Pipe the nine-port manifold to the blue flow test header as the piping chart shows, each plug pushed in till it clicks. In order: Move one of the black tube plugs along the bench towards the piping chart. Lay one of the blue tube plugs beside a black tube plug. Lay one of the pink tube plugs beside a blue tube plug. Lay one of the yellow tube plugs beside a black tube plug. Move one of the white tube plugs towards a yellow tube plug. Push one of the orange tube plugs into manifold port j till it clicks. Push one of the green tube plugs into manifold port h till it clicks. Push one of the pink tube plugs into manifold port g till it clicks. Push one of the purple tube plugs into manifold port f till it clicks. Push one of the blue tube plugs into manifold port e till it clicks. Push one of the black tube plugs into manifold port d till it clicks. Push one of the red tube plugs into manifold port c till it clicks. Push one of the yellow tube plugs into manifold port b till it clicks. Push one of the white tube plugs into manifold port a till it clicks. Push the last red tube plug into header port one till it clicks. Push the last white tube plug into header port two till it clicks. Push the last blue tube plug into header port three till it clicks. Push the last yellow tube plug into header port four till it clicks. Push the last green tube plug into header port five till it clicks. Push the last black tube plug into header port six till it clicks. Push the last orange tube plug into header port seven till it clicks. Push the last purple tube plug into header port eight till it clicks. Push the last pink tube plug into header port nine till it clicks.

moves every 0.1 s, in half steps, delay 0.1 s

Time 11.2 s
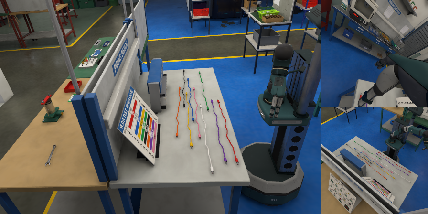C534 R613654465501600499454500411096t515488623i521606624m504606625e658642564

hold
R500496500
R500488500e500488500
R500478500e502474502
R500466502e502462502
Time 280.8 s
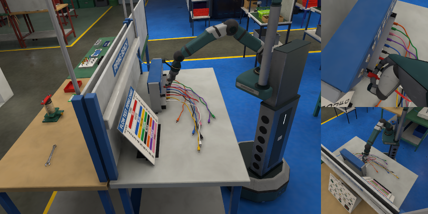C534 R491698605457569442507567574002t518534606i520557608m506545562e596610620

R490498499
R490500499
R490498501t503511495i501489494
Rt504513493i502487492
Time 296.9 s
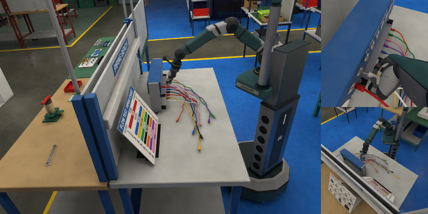C534 R493698615454568443504566575001t517535606i519558608m507545562e599607624

hold
hold
hold
R498500500
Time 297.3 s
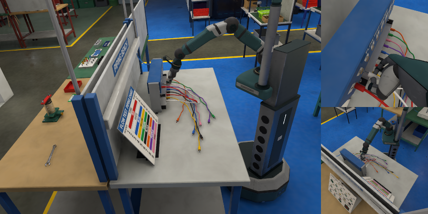C534 R493698615454568443504566575001t517535606i519558608m507545562e599607624

R496500500
R494500500
R492500499
R494498500500498496500
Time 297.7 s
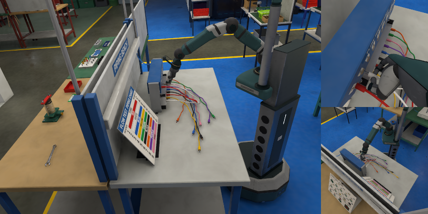C534 R492698615454568443504566575001t517535606i519558608m507545562e598608624

R496496500501498490500m500500501
R494496502501498488500t502511494i502489493
R494496502501498486500t502513493i502487492
R492496501501498490500t503515492i503485491
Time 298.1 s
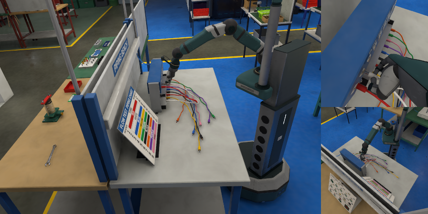C534 R491698615460571443507565576001t517536606i519558608m507545563e596611624

R486498499t503517490i501483489
R484498499t505519489i501481487
R500500500t506519488
hold
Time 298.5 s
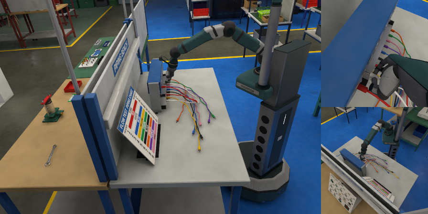C534 R491697615462573443509565576001t514536606i518558608m506545563e595612624

hold
hold
hold
hold
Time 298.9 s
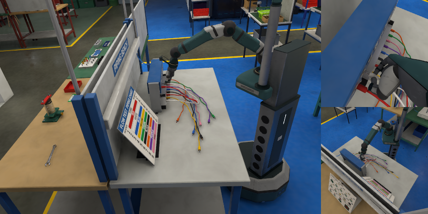C534 R491698615462573442509565576001t516536606i518558608m506545563e595612624

R502498500
R506498500
R508498501t504517490i504483489
R508500501t503513493i503487492m500500499
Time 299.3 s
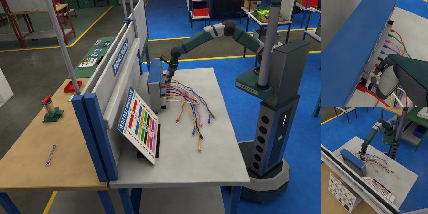C534 R492697615462573442509565576001t517536606i518558608m506545563e596611624

R506500500t502509495i502490494m500500498
Rt502508496i502491495m500500499
hold
Rm500500501
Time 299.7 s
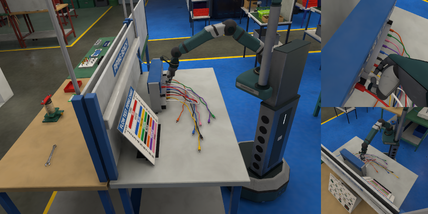C534 R493697615462573442509565576001t518535606i519558608m507545561e596610624

R500500500500498498500
R500500500502492496500
R500502500505484492500
R500502500505482490500
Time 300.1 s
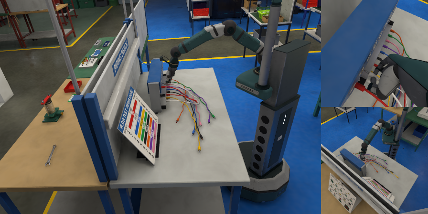C534 R493698615468575442506563577001t518535606i519558608m506545562e595612624

R498500500503482490500
R498500500
R500500500500496498500
hold
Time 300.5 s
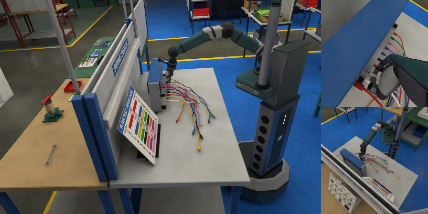C534 R493698615476577441503562579001t518535606i519558608m506545562e593614624

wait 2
R498498500
R498496502
R498496502
R498498502
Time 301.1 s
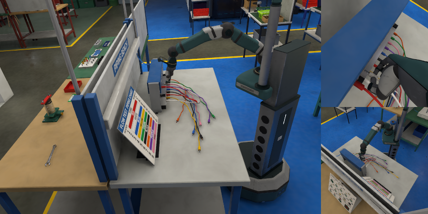C534 R493697615476577441503562579001t518535606i519558608m506545562e593614624

R496498502
R492500501
R490502501500500502500
R488502499500500506500t502510495i502490494
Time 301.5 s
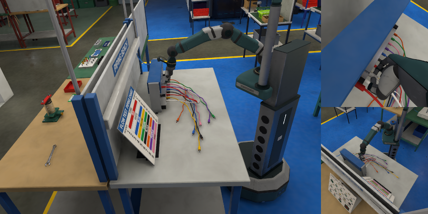C534 R492697616476577441503562579001t517535606i519558608m506545562e592616624

R486500499499500508500t502513493i502488492
R484498501t503515492i502486491
R498502500500500500500t504517491i503483489
R500498500t505518490i503482488
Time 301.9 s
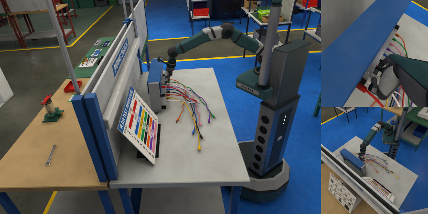C534 R490698616474576441501562579001t515536605i519558608m506545562e592615624

hold
R500498500
hold
hold
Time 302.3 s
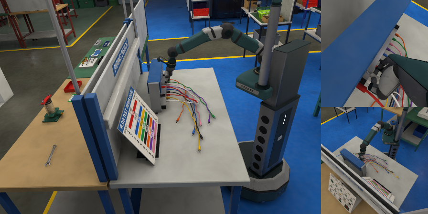C534 R491698616474576441501562579001t517536606i519558608m506545562e592615624

R502498500500500502500t504519489i504481487
R506498500
R510498501t504517490i504483488
R510500501t503513493i503486492m500500499
